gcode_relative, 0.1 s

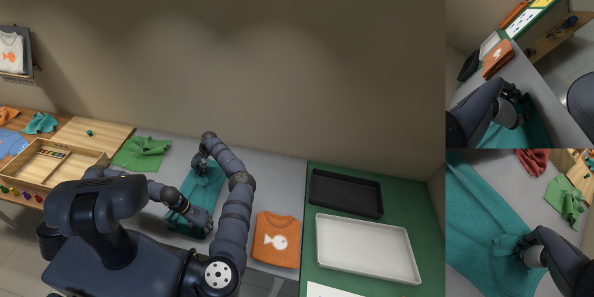R 612 17 34, 5 -34 -94, -14 93 -34, 0, tips 18 57 118, 22 63 128, 5 44 120, -12 48 122, -28 50 109. L 330 -57 22, 0 0 -100, -1 100 0, 30, tips 15 -25 125, 21 -69 126, 4 -69 126, -13 -70 122, -27 -72 109. Base. Camera -108 -300 1020, 66 20 -72, 28 -96 -2

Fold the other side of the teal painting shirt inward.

T2 G91 G1 X0.0 Y0.0 Z0.0 A0.0 B0.0 C0.0 S28.1
T2 M100 (thumb) 0.3 -2.0 -0.6
T2 M100 (index) 0.0 2.7 0.0
T2 M100 (middle) 0.0 2.2 0.8
T2 M100 (ring) 0.0 2.3 0.0
T2 M100 (little) 0.0 2.4 0.0
